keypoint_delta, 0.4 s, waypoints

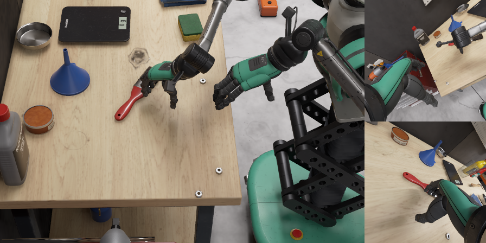R -30 1225 1141, -1 100 1, -84 -1 54, 72, tips 15 3 125, 21 90 126, 4 90 125, -12 91 122, -27 93 108. L 166 987 927, 0 100 0, 100 0 4, 96, tips 15 12 123, 21 -106 124, 4 -106 125, -13 -107 122, -28 -104 102. Camera 1271, 2 76 65, 100 -3 0

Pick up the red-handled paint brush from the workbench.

R498538502505500498496500501t500500500i500500500m500500500r500500500l500500500 L500500500
